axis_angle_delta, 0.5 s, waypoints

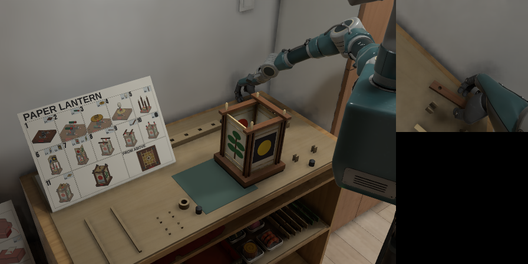R 564 -561 28, 0 0 -100, 94 -33 0, 35, tips 14 22 125, 24 72 126, 6 71 125, -10 40 66, -22 39 60. Base. Camera 50 780 881, 39 -71 -58, -88 -48 0

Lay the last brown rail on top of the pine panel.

position: 0.0 0.0 -0.4; rotation: -0.41 -0.91 0.05 0.1; gripper: 2.4; thumb: 0.1 0.7 -0.1; index: 0.0 -0.6 -0.1; middle: 0.0 -0.5 0.0; little: 0.0 0.0 0.0
base: 0.0 0.0 0.0
